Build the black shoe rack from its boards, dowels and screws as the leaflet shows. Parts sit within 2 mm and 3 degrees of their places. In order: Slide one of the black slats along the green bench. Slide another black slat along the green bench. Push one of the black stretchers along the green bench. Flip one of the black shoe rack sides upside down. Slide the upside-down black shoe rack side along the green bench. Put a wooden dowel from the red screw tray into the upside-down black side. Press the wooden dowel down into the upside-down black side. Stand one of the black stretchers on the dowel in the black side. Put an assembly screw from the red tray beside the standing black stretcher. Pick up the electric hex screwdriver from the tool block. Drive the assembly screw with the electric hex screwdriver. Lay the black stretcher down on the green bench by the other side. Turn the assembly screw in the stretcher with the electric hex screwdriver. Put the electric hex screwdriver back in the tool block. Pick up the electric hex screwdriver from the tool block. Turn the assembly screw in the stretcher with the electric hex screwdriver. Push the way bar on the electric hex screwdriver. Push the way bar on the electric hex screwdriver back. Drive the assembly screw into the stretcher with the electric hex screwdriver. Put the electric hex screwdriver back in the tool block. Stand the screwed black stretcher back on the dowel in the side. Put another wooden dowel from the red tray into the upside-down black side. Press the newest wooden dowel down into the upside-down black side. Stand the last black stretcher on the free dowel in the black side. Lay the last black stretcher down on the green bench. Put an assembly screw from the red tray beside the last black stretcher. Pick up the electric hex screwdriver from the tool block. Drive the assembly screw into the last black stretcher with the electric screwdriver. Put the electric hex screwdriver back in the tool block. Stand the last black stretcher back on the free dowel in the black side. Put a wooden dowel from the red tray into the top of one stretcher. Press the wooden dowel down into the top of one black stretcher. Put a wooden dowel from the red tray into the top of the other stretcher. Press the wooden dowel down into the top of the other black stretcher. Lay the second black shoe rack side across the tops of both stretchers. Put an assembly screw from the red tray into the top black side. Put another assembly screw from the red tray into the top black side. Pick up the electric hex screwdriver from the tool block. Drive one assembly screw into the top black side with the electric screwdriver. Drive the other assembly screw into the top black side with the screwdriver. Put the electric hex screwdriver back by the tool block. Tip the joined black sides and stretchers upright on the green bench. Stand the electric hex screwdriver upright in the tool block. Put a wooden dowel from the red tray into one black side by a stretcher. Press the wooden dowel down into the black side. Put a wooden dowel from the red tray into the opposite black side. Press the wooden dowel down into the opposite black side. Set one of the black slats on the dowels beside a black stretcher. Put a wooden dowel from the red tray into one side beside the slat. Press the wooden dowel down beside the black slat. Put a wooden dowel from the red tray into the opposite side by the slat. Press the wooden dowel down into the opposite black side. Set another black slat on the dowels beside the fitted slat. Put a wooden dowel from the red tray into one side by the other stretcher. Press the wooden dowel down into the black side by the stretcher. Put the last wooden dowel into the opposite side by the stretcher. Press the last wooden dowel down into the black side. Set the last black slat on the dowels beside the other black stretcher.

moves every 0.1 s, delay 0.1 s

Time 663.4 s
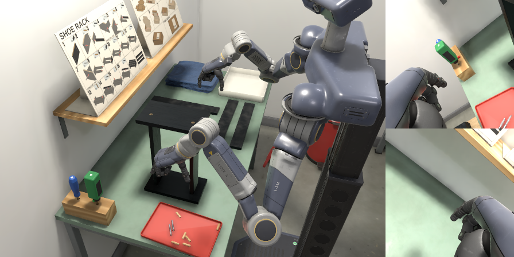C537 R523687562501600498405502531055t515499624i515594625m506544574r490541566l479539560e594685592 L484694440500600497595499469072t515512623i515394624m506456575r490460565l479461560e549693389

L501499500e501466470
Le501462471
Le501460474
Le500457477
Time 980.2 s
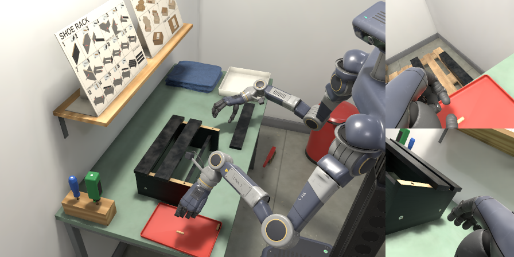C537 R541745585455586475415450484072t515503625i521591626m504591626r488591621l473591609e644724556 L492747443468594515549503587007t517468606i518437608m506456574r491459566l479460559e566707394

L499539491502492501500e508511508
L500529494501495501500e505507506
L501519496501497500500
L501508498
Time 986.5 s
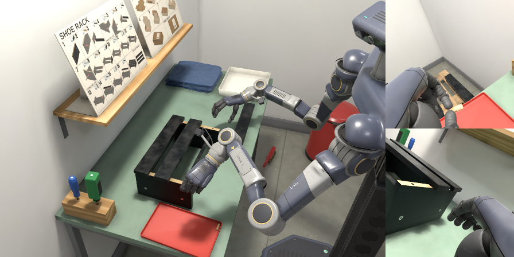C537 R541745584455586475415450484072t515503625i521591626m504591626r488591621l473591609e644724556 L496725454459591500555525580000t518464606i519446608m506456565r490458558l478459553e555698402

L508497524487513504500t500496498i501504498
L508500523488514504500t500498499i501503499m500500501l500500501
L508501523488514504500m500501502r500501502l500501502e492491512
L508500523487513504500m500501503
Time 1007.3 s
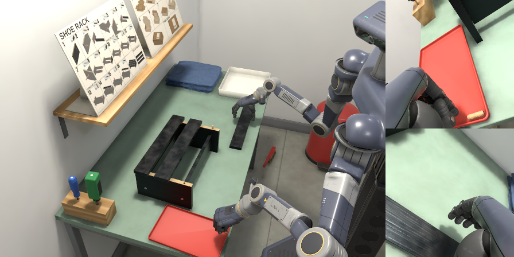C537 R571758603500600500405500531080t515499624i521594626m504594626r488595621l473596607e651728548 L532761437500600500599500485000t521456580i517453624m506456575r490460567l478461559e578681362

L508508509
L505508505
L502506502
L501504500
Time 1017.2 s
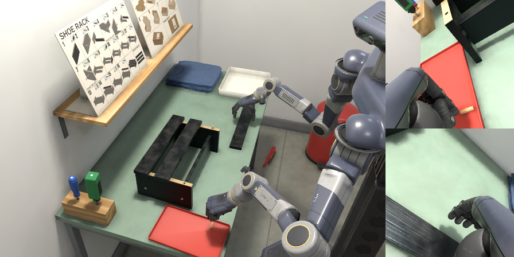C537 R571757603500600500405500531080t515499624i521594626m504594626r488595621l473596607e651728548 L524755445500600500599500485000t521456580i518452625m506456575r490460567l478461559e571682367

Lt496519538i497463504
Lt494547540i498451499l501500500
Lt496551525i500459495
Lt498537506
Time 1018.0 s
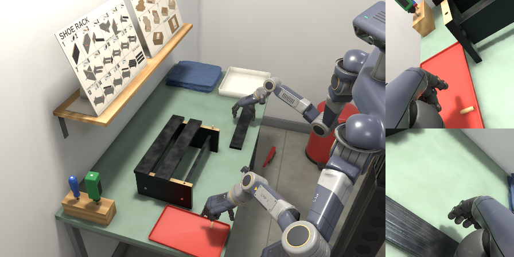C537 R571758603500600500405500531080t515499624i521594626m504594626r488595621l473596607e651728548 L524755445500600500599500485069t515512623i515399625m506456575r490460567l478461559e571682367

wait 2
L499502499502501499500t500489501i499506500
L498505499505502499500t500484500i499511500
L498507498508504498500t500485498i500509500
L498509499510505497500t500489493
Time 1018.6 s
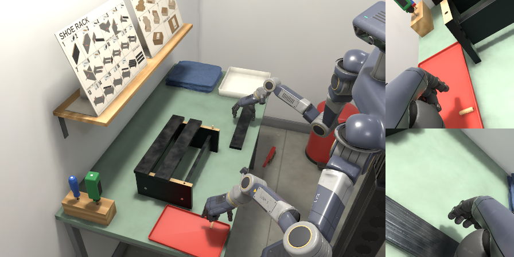C537 R571758604500600500405500531080t515499624i521594626m504594626r488595621l473596607e651728548 L524756445501600503599500483057t515502624i515405627m506456575r490460567l478461559e572682366

L496510498510505498500t501488485i500507488
L496510499511505498500t501490485i500510484
L496510499511506497500t501489489i501510483
L496510498511505497500t501489495i502509491
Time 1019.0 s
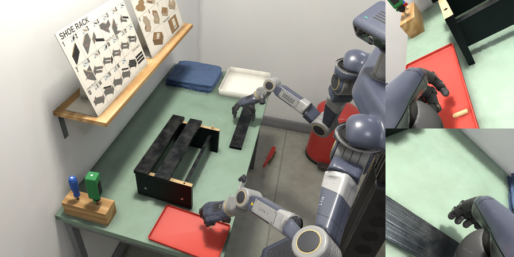C537 R571757603500600500405500531080t515499624i521594626m504594626r488595621l473596607e651728548 L522760446505598518597499475034t516486611i515418616m506456575r490460567l478461559e576680363

L497509499510505498500t501488499i502511497
L497508499509504498500t501490500i501511500
L498506499506503498500i501511500
L499503499504502499500i500505500
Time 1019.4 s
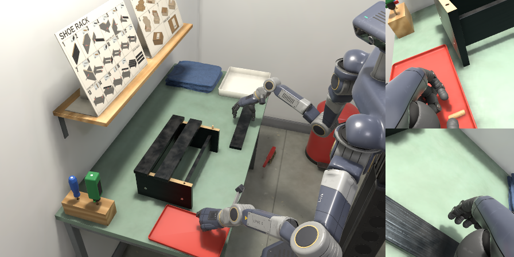C537 R571757603500600500405500531080t515499624i521594626m504594626r488595621l473596607e651728548 L521765446511594532595500468014t517473606i517431608m506456575r490460567l478461559e573675363

L500501500t500498500i500504500
Lt500501499i501505498m500500499r500500499l500500499
Lt500502500i500501500m500500499l501500500
Lt500499499i500504499
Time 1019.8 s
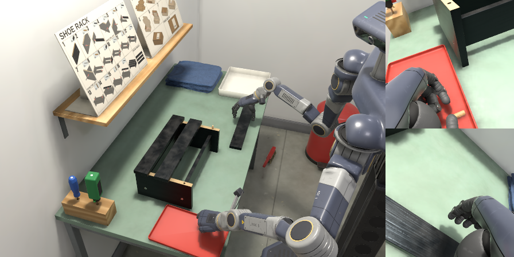C537 R571758603500600500405500531080t515499624i521594626m504594626r488595621l473596607e651728548 L520766446513593535594500466007t517469606i518437608m506457574r490460566l478461559e571673364

Lt501489496i502510496m500500498r500500498l501500498
Lt500498499i500502499m500500501r501500500l500500501
Lt500501501i499496501r500500501l500500501
hold
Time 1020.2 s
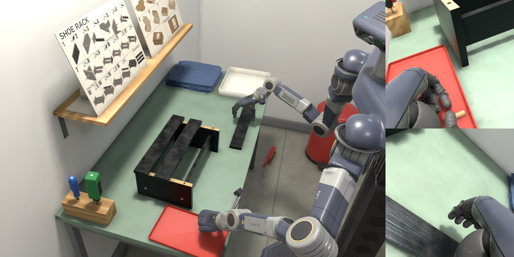C537 R571758603500600500405500531080t515499624i521594626m504594626r488595621l473596607e651728548 L520766446513593535594500466000t518464604i519445605m506457573r490460565l479461558e571673364

Lt500503502
L501501500i500498501
L501502500t500501500
L501503500
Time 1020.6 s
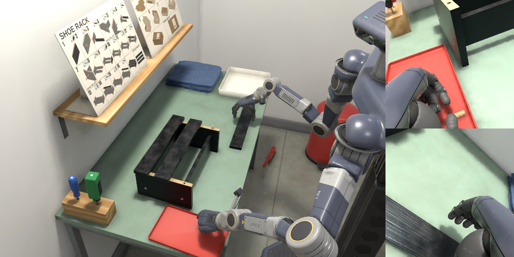C537 R571758603500600500405500531080t515499624i521594626m504594626r488595621l473596607e651728548 L520766446513593535594500466007t518469607i518438607m506457574r490460566l479461560e571673364

L502504500
L502504500500499501500
L501504499
L501502500
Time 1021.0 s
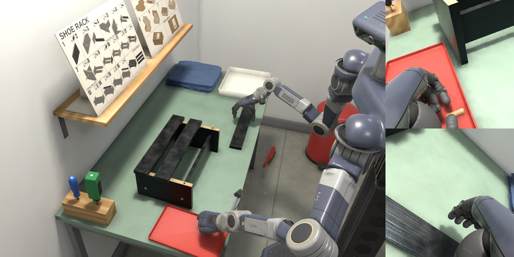C537 R571758603500600500405500531080t515499624i521594626m504594626r488595621l473596607e651728548 L520768446512593535594500467007t518469606i518437608m506457574r490460566l479461560e573676364

L501501500
hold
hold
hold
L501502500
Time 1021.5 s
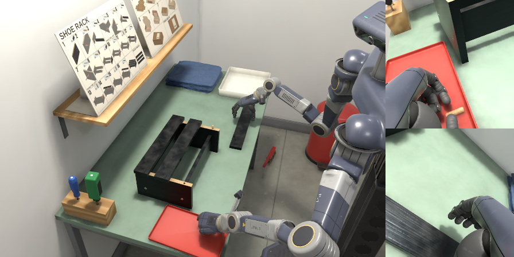C537 R571758603500600500405500531080t515499624i521594626m504594626r488595621l473596607e651728548 L520769446512593535594500467007t518469606i518437608m506457574r490460566l479461560e573677364

L501506500
L501508500500500499500
L501507500
L501505500
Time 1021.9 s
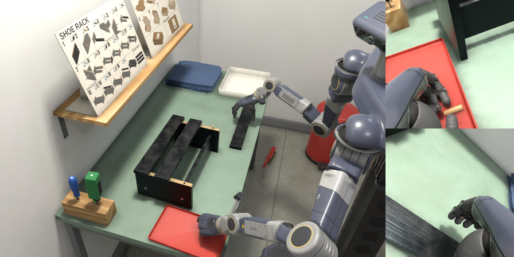C537 R571757603500600500405500531080t515499624i521594626m504594626r488595621l473596607e651728548 L520771446513593535594500467007t518469606i518437608m506457574r490460566l479461560e573679365

L501504500
hold
L502501500500500500500
hold
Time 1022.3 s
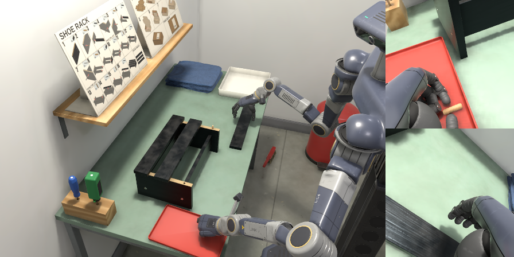C537 R571757603500600500405500531080t515499624i521594626m504594626r488595621l473596607e651728548 L520772446512593536595500467007t518469606i518437608m506457574r490460566l479461560e573680365

L501501500i499500500
Lt500496500i500504500
Li500505500
Lt500496500
L501500500i501505500
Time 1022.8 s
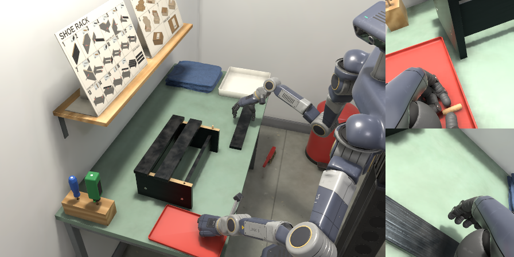C537 R571758603500600500405500531080t515499624i521594626m504594626r488595621l473596607e651728549 L520772446513593536594500467002t518466606i518441607m506457574r490460566l479461560e573680365

Li501504501
Lt500498500i501504500
Li500505500
Lt500501500i499500500
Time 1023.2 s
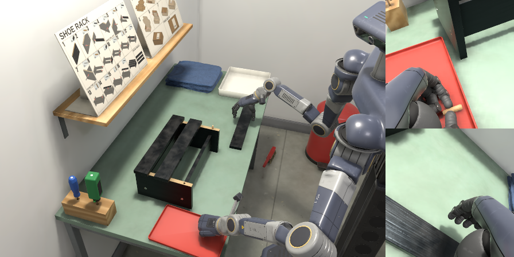C537 R571758603500600500405500531080t515499624i521594626m504594626r488595621l473596607e651728549 L520772446513593536595500467000t518464606i519445608m506457574r490460566l479461560e573680365

Lt500499499i500502499m500500499r500500499l500500499
L501500499t500497498i500503498m500500497r500500497l500500497
hold
Lt500496499m500500497r500500497l501500497
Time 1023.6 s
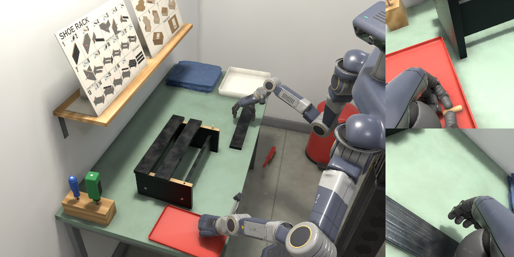C537 R571758603500600500405500531080t515499624i521594626m504594626r488595621l473596607e651728548 L520772446513593535594500467000t518464606i519446607m506457572r490460564l479461558e573680365

Li501504498m500500497r500500497l501499498
Lt500498499i500502499m500500497l501499498
Lt500498499m500500497r500499498l500499498
L501499500t500497499i500503499
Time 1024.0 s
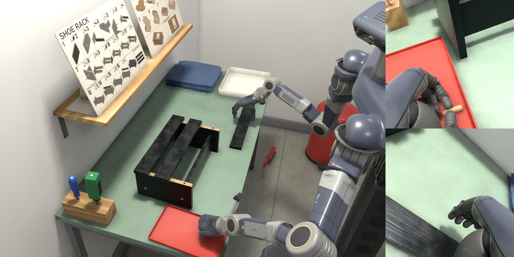C537 R571757603500600500405500531080t515499624i521594626m504594626r488595621l473596607e651728548 L520772446513593535595500467000t518464606i519446608m506456569r490460561l479460555e573680365

L501497500m500499498r500499498l500499498
L501495500t501496498i501504498m500499498r500499498
L501491500m500500497r500499498l500499498
L501487500m500500498r500499498
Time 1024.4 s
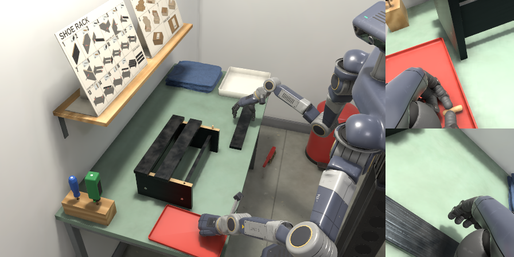C537 R571758603500600500405500531080t515499624i521594626m504594626r488595621l473596607e651728548 L520771446513593535595500467000t518464606i519446608m507455566r490459559l479459553e573679365

L501487500t500496498m500500498
L501490500
L501494500
hold
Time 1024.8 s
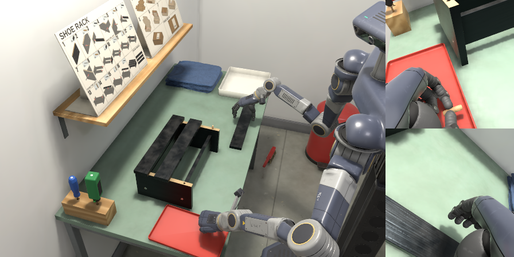C537 R571757603500600500405500531080t515499624i521594626m504594626r488595621l473596607e651728548 L521766446513593535595500467000t518464606i519446608m507456564r490458557l478458552e572675364

hold
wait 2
Lt500497499m500500501e506507498
Le511514497
Li500503499m500500502r500500501l500501501e513516497
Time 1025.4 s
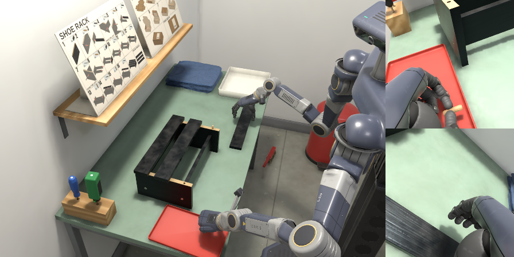C537 R571758603500600500405500531080t515499624i521594626m504594626r488595621l473596607e651728548 L520766446513593536595500467000t518464606i519446608m507456564r490458557l478458552e573676363

Le515519498
Le517521499
Lm500500501r500500501l501500501e519524500
Le521526502
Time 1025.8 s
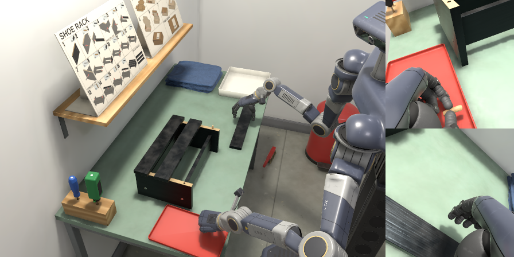C537 R571757603500600500405500531080t515499624i521594626m504594626r488595621l473596607e651728548 L521766446513593535594500467000t518464606i519446608m507456566r490458558l478459553e580684362

Lm500500501e523529505
Ll500500501e524531509
Lm500500501r499500501e524532512
Le524532515
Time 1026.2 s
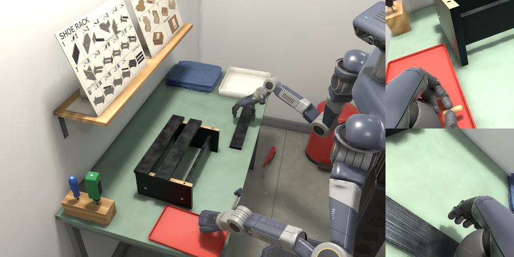C537 R571757603500600500405500531080t515499624i521594626m504594626r488595621l473596607e651728549 L521766446513593536594500467000t518464606i519446608m507456567r490458559l479459554e591697364

Le523531519
Le522530523
Le521529526
Le519528529
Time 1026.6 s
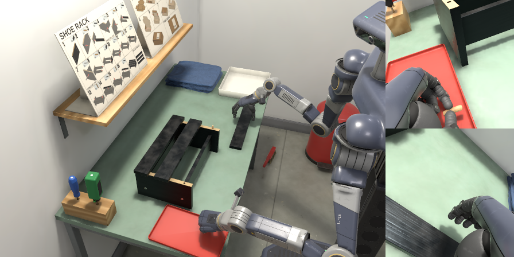C537 R571757603500600500405500531080t515499624i521594626m504594626r488595621l473596607e651728549 L520766446513593536594500467000t518464606i519446608m507456567r490458560l478459554e601710372

Le517526531
Le515524533
Le513522535
Le510519537
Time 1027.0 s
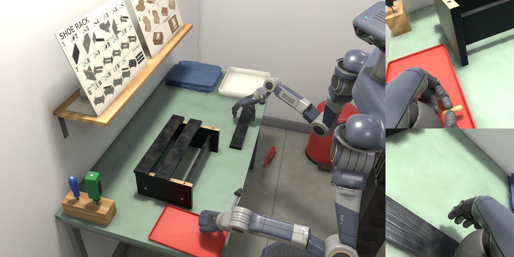C537 R571758603500600500405500531080t515499624i521594626m504594626r488595621l473596607e651728549 L520766446513593536595500467000t518464606i519446608m507456567r490458560l478459554e609722386

Le508516537
Le506512536
Le503509533
Le501507528
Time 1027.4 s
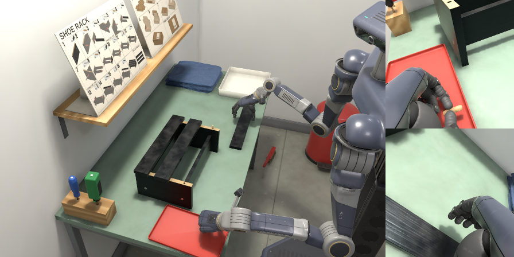C537 R571757604500600500405500531080t515499624i521594626m504594626r488595621l473596607e651728549 L520766446513593536595500467000t518464606i519446608m507456567r490458560l478459554e614729402

Le500505523
Le500503519
Le499502515
Le499502512
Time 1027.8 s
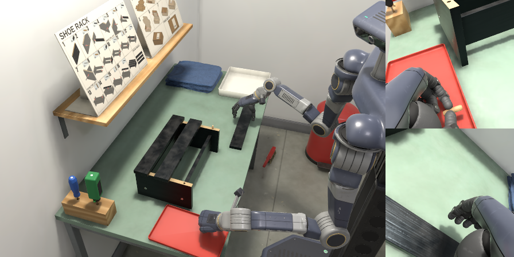C537 R571758604500600500405500531080t515499624i521594626m504594626r488595621l473596607e651728549 L520766446513593536594500467000t518464606i519446608m507456567r490458560l478459554e614732413

L501498499
L501492500
L500484499
L499475500499500501500e493499496
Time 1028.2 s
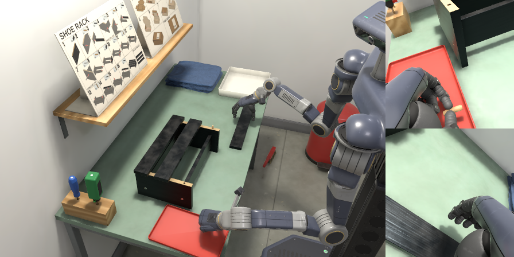C537 R571758604500600500405500531080t515499624i521594626m504594626r488595621l473596607e651728549 L521764446513593535595500467000t518464606i519446608m507456567r490458560l478459554e614732416

L499468502498501501500
L498460503497501502500
L497453503496501503500
L497449504495502503500
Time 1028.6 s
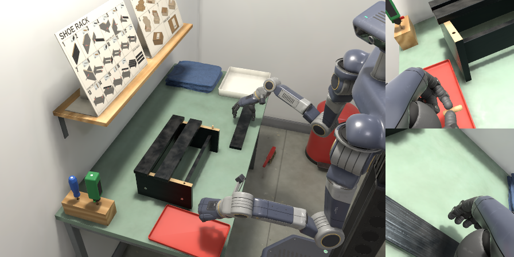C537 R571758604500600500405500531080t515499624i521594626m504594626r488595621l473596607e651728549 L519749447510594532594501467000t518464606i519446608m507456567r490458560l478459554e610731413

L497448505494502504500i501504497r500500499
L495450506492503505500i501505497m500500499l500500499e460484472
L493457508490503507500t500496498m500500498r500500498l500500498e458481475
L492473510487504509500m500500497r500499498e467484486
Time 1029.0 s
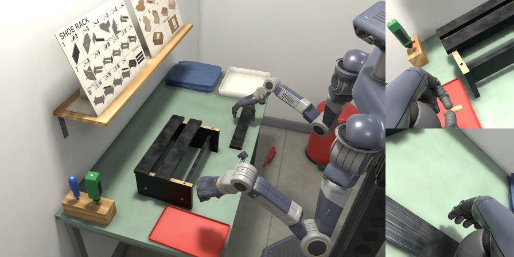C537 R571758604500600500405500531080t515499624i521594626m504594626r488595621l473596607e651728548 L517727449504598520593504463000t518464606i519446608m507456567r490458559l478459554e595727402

L493488512486505509500t500498499i501503498m500500499r500500499
L493496511485505510500m500500501r500500501l501500501
L492499511485504510500m500500502
L492499511485504510500m500500502
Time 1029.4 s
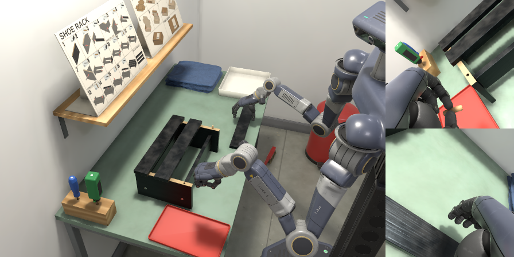C537 R571758604500600500405500531080t515499624i521594626m504594626r488595621l473596607e651728548 L513722453491600498589508455000t518464606i519446608m507456566r490458559l478459553e584721398

L492500510485504510500
L492501510485505510500
L493501511485505510500
L493500511485504510500e486492502
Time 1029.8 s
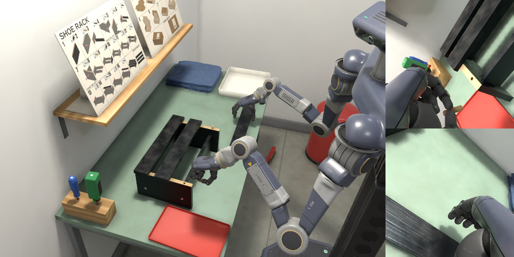C537 R571758604500600500405500531080t515499624i521594626m504594626r488595621l473596607e651728548 L508722457475594477585509447000t518464606i519446608m507456567r490458559l479459554e578718399

L492500510485504510500e486492502
L492501510485505510500e487493503
L493502510485505510500e488494504
L492501510486504511500e489493505
